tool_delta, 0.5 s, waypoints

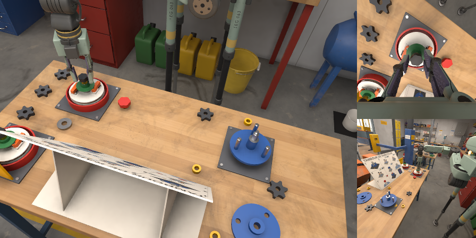R -269 576 629, 0 100 0, 98 0 18, 35. Camera 680, 4 78 63, 100 -5 0

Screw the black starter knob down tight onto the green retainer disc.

R500500499500500412500
